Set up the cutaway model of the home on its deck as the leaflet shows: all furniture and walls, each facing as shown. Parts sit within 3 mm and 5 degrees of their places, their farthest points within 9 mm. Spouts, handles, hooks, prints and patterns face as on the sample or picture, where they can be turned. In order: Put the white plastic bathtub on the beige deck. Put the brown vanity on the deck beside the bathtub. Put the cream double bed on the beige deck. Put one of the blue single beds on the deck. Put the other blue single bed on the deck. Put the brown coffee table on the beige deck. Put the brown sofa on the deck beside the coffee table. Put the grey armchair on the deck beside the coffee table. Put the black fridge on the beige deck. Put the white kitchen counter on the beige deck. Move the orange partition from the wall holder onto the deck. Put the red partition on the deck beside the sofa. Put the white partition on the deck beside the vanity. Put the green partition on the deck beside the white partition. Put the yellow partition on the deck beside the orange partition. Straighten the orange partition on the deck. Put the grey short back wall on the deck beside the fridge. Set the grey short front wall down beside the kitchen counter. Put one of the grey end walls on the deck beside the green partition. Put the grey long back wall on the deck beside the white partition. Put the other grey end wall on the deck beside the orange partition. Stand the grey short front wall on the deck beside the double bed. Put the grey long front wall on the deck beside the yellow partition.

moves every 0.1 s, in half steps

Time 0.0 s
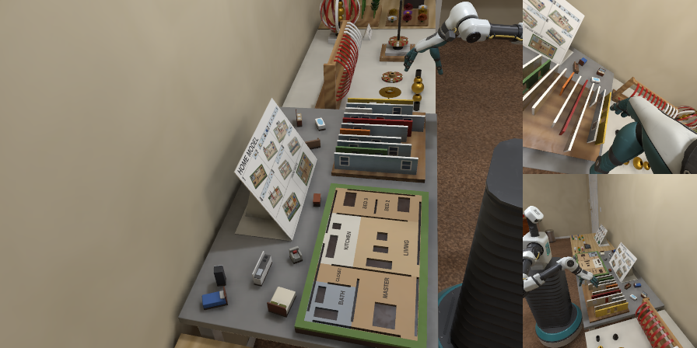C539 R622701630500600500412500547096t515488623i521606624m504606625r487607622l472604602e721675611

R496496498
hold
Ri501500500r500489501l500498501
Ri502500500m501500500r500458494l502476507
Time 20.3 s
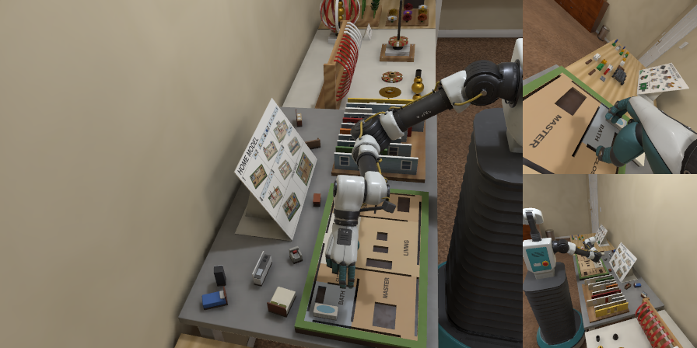C539 R529741443499600499474499403051t515514625i524580626m506580626r490540566l478538559e560704541

hold
hold
R502496499
hold
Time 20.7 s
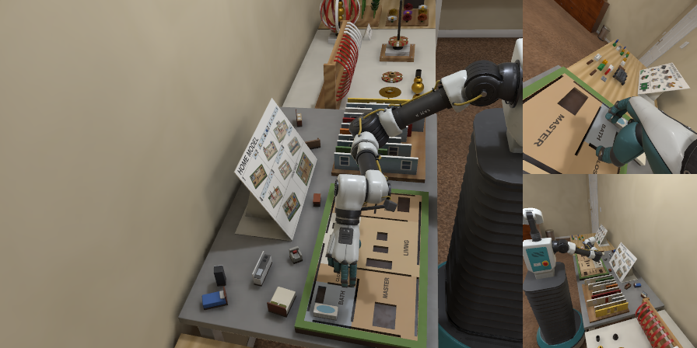C539 R529741443499600499474499403051t515514625i524580626m506580626r490540566l478538559e559701543

B498500496
B494499484
B487499468
B480498452
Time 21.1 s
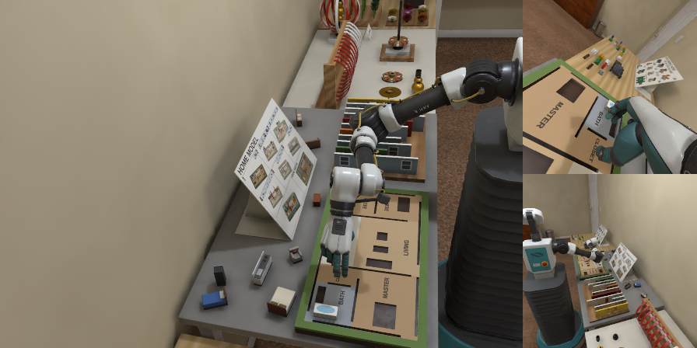C539 R525741455500600500468500405051t515514625i524580626m506580626r490540566l478538559e561701551

B475498441
B472498433
B471499429
B472499432
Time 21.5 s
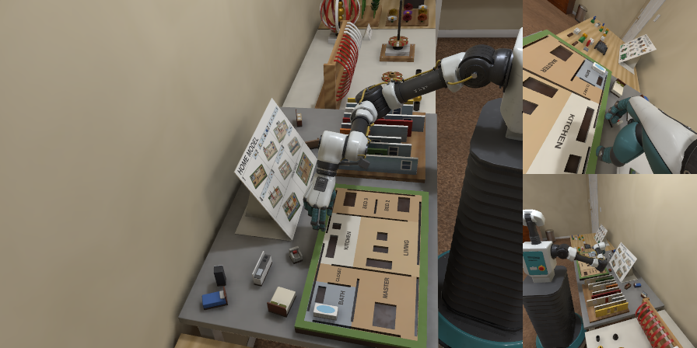C539 R518741499499600499450499413051t515514625i524580626m506580626r490540566l478538559e570701584

B476498440
R502498496 B480498451
B486499465
B493500482
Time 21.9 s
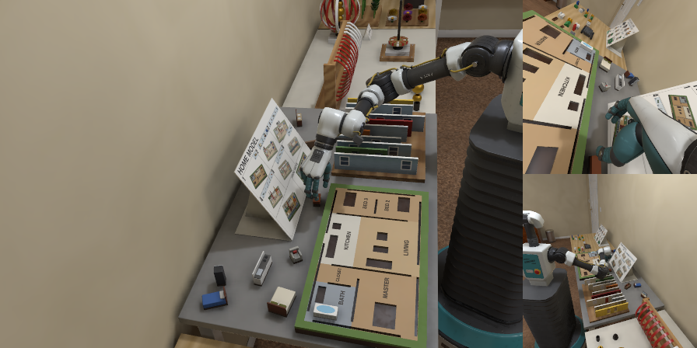C539 R518741527499600499439499421051t515514625i524580626m506580626r490540566l478538559e582702607

B496499489
B494496482
B488493465
B482491450
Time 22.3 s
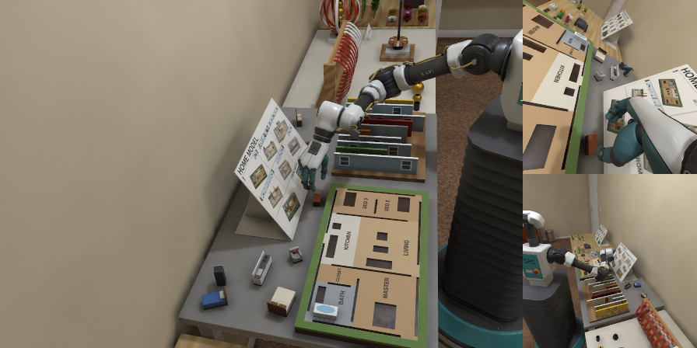C539 R516742541500600500434500425051t515514625i524580626m506580626r490540566l478538559e587702616

B476489438
B474487432
B474487429
B475488432
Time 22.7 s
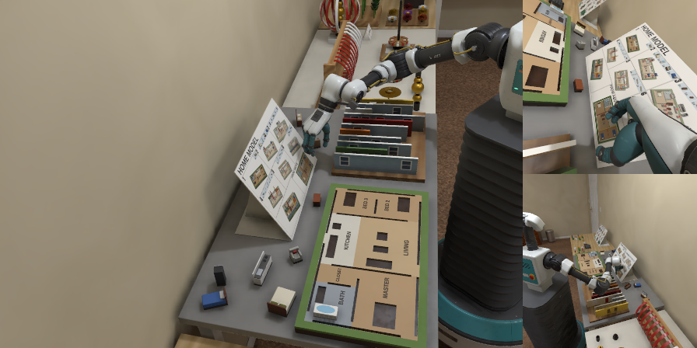C539 R523741588499600500420499440051t515514625i524580626m506580626r490540566l478538559e605701645

B479490441
B483492453
B489495469
B494497485
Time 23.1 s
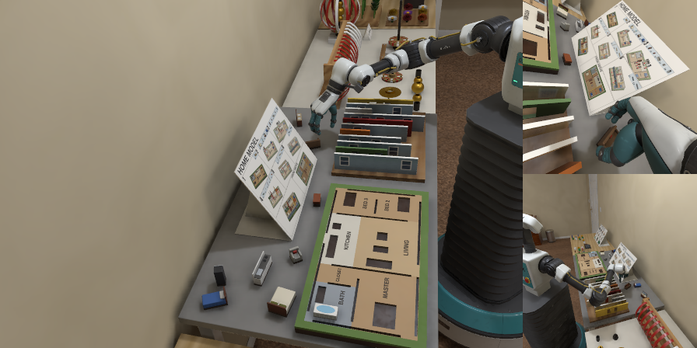C539 R531741614499600499413499450051t515514625i524580626m506580626r490540566l478538559e622702663

hold
hold
hold
hold
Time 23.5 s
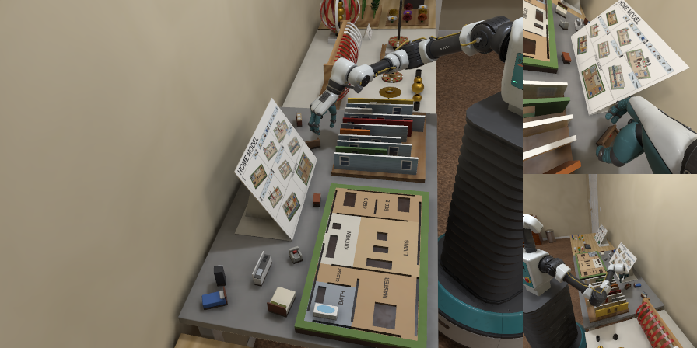C539 R530741613499600500413499450051t515514625i524580626m506580626r490540566l478538559e623702664

hold
R495496521500506500500
R484496543500514500500
R470496572500522500500
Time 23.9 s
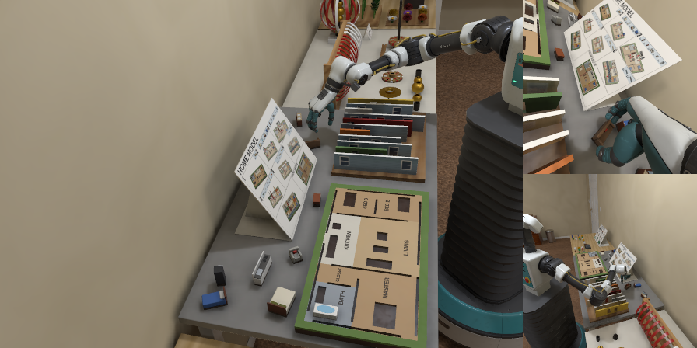C539 R528741620499600500410499456051t515514625i524580626m506580626r490540566l478538559e623699665

R462496592500528500500
R459496602500532500500
R458494607500534500500
R458494607500534500500
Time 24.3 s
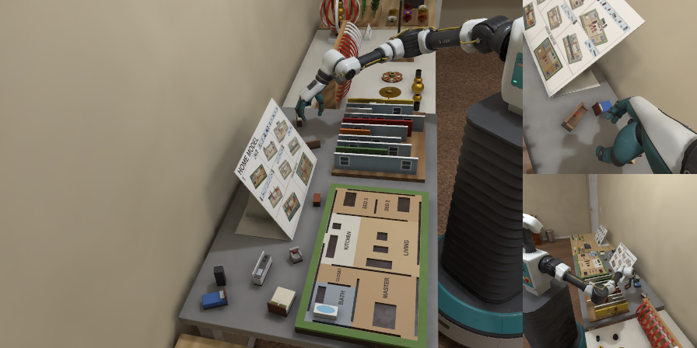C539 R519741641500600499403500477051t515514625i524580626m506580626r490540566l478538559e622692669

R456494606501532502500
R459502602503532501500
R461510595502530499500
R473522570500522500500
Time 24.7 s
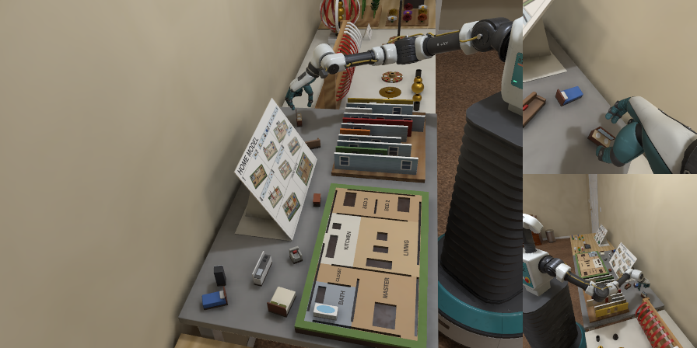C539 R511742662500600499400500498051t515514625i524580626m506580626r490540566l478538559e617696663

R485528542501514502500
R495518518503506501500
hold
R503496498
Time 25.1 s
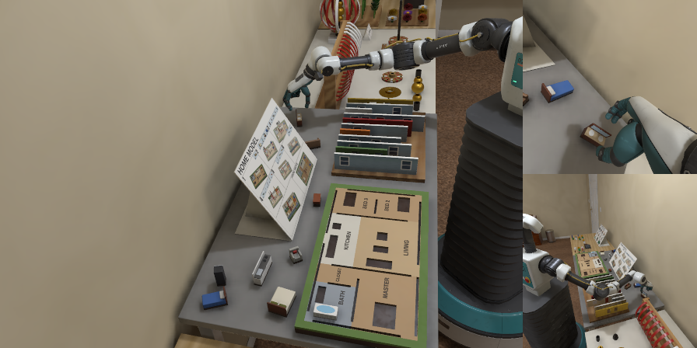C539 R509746666500600500400500502051t515514625i524580626m506580626r490540566l478538559e614699658

hold
hold
R502510496t500505500i500495500m500494500
R502528496
R502544496t500505500i500494500m500494500
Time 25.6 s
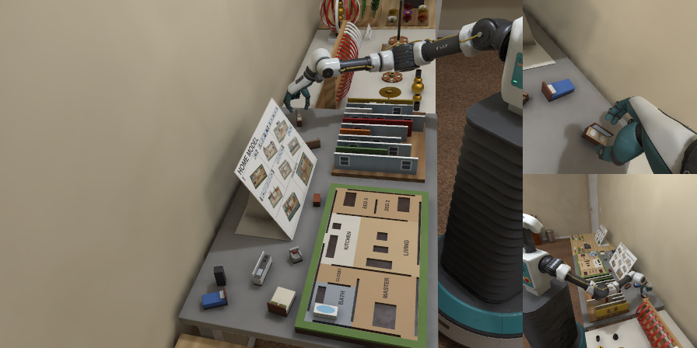C539 R509749665500600500400500502044t515517625i524576626m506575626r490540566l478538559e614701657

R503548498t500505500i500494500m500494500
R502542499t500505500i500494500m500494500
R503530498t499505500i500493500m500494500
R503514498t499505500i500493500m500494500
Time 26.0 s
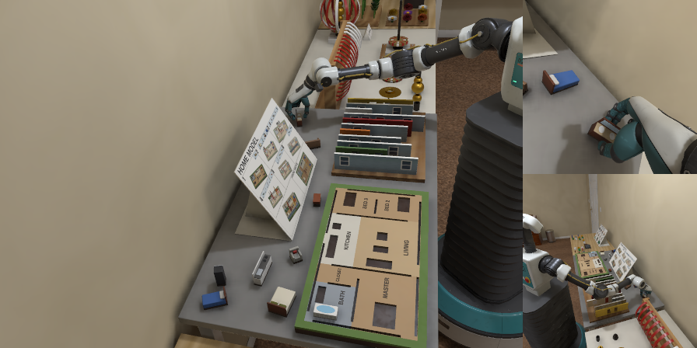C539 R508758665500600500400500502031t515523625i524568626m506568626r490540566l478538559e612705652

R504502499t500505500i500493500m500494500
Rt500506500i500493500m500494500
Rt500506500i500493500m500494500
Rt500502499i500497499m500499499
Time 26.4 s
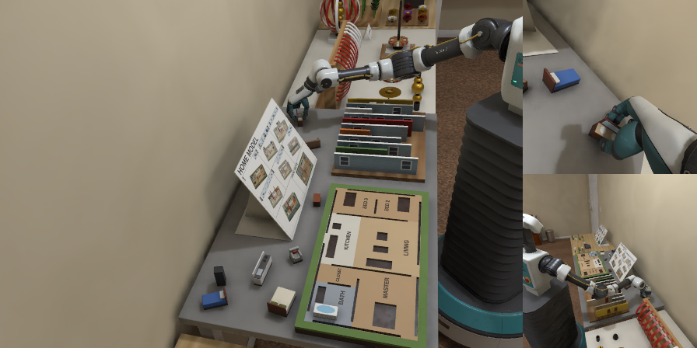C539 R509759665500600500400500502019t515527625i524561626m506562626r490540566l478538559e612705652

Rt501510497i499495498m500496498r500500499l501501500
Rt502520494i498492497m499492496r500500497l501501498
Rt503525492i498489496m499489495
Ri498488496r500500497l501500497
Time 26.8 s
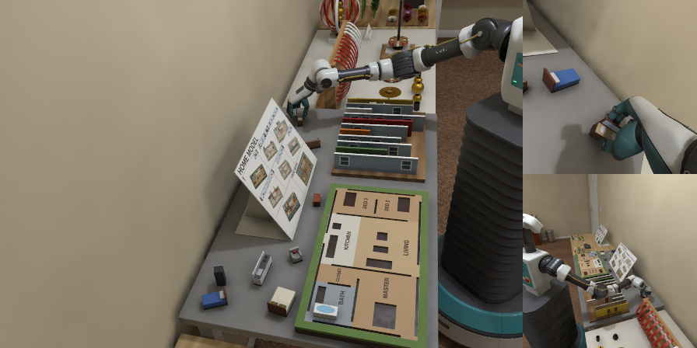C539 R509759665500600500400500502017t515529624i524561626m506561625r490540564l479539558e612705652

Ri498487495m500488495r500500497
Rr500500497l501500498
Rr500500497l500500498
R504494499
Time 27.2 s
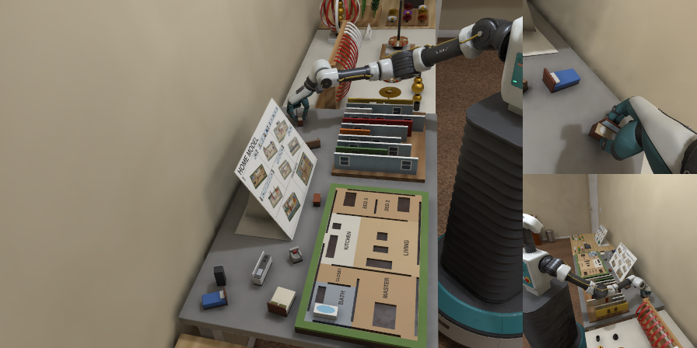C539 R509759665500600500400500502017t515529625i525560625m507561625r490540561l479539555e612705652

Rt503524492i497488496r500501497l500500498
hold
R503494498
Rr500501498l500501499
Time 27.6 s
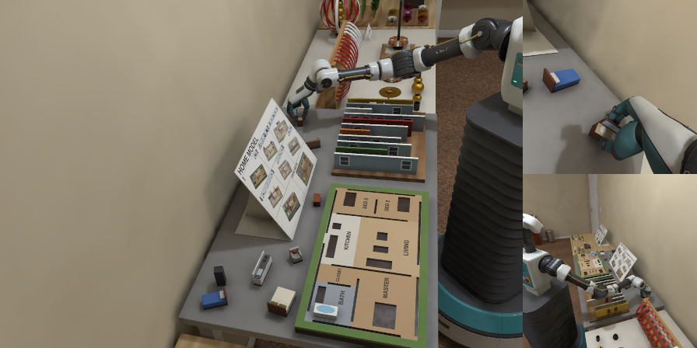C539 R509759665500600500400500502017t515529625i524560626m507561625r490541558l479539553e613705652

R504484495
R507468493
R511452478501506502500r499501499l500501499
R519444450500514500500
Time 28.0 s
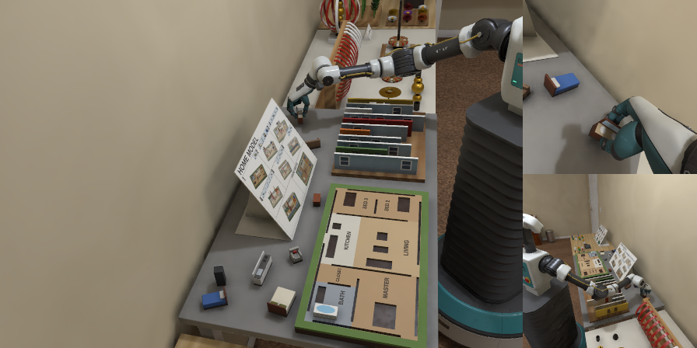C539 R509754664500600500400500504017t515529625i524560626m507561625r490542556l478541552e614704655

R525448424500522500500
R529454409500526500500
R532462402498528501500
R531464401498528501500
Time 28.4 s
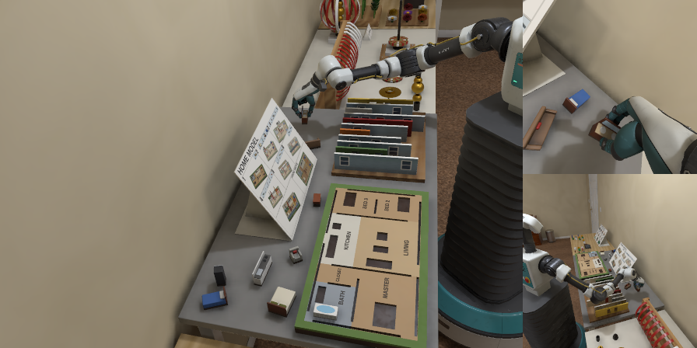C539 R514745646499600500402499521017t515529625i524560626m507561625r490542556l478541551e618707656

R529466402499528498500
R530464399499528498500
R530466403499526498500
R530468406500526500500
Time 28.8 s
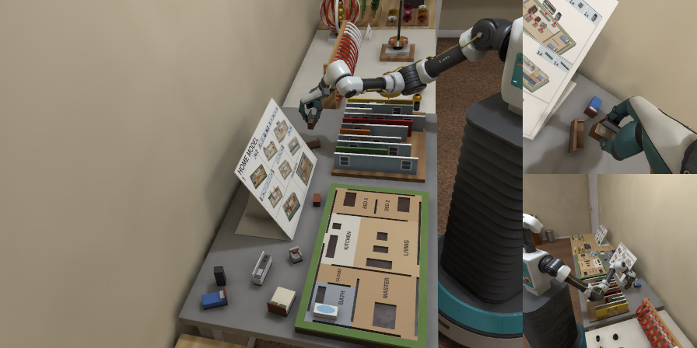C539 R520739627499600500408499540017t515529625i524560626m507561625r490542556l478541551e616718641

R525472420500522500500
R518478439500516500500
R513484462501510497500
hold
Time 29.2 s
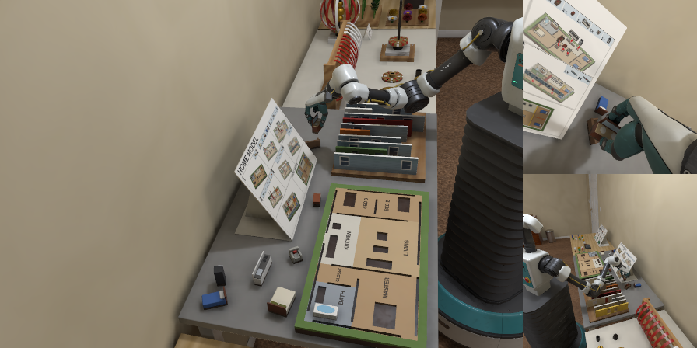C539 R524735614499600500414499551017t515529625i524560626m507561625r490542556l478541551e613724624

hold
hold
hold
hold
R502498499
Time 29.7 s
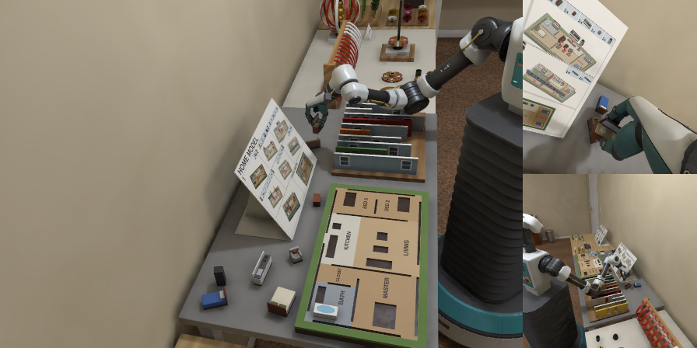C539 R524735613500600500414500551017t515529625i524560626m507561625r490542556l478541551e613724623

hold
R502498499
hold
hold
hold
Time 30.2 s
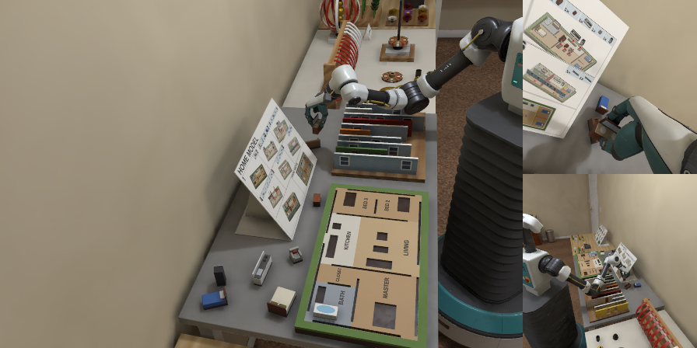C539 R524735613500600500414500551017t515529625i524560626m507561625r490542556l478541551e613724623

B501501500
B505506502
B511512505
R501496494501500502500 B517519508
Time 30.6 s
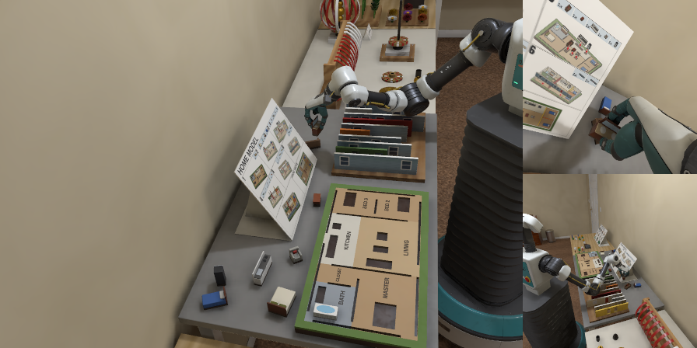C539 R523735608500600500414500550017t515529625i524560626m507561625r490542556l478541551e612724619

R499496491 B522526510
B526532512
B531537514
B535541515
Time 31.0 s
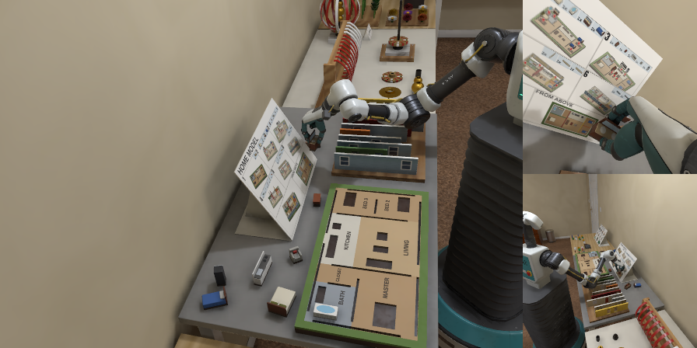C539 R518735584499600500412499547017t515529625i524560626m507561625r490542556l478541551e607724600

B539546517
B542550519
B544552520
B545554521
